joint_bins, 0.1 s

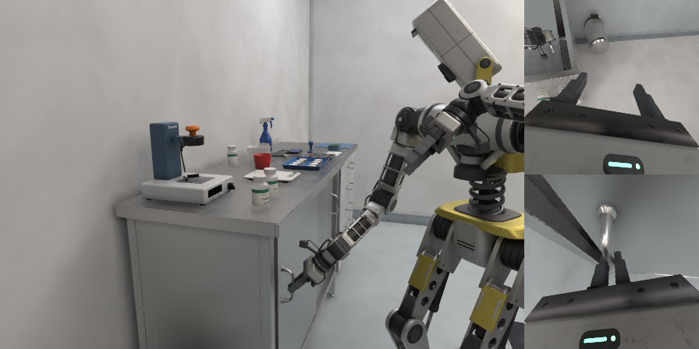R joints 10 11 -26 68 -31 -51 -106, 499 -260 627, 61 -37 -70, -50 -86 1, 12. L joints 100 51 -77 141 -113 85 -142, 396 114 1100, 68 -21 -71, 64 65 41, 83. Torso joints 410. Camera 1023 721 1257, -39 -90 -21, -92 40 -2

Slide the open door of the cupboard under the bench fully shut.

132 125 128 124 130 128 127 0 128 128 128 128 128 128 128 193 128
